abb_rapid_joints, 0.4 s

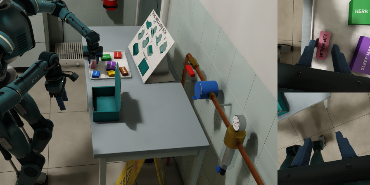R joints 64 76 -59 141 80 -93 62, 332 -270 1025, 21 0 -98, 0 -100 0, 50. L joints 44 60 -70 104 50 -90 137, 394 378 819, -2 34 -94, 100 4 0, 35. Torso joints 439. Base. Camera 561 -1388 1948, 5 80 -60, 100 -1 7
T_ROB_R: MoveAbsJ [64.5,76.0,-59.2,141.0,79.8,-93.0,62.4], vmax, fine, tool0;
T_ROB_R: g_MoveTo 50.2;
T_ROB_L: MoveAbsJ [44.1,60.4,-69.6,103.8,50.0,-90.2,136.5], vmax, fine, tool0;
T_ROB_L: g_MoveTo 35.4;
Set_torso [439.3];
Set_base [0.0,0.0,0.0];

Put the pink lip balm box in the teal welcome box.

T_ROB_L: MoveAbsJ [43.2,59.7,-70.0,102.6,49.0,-88.9,136.5], vmax, fine, tool0;
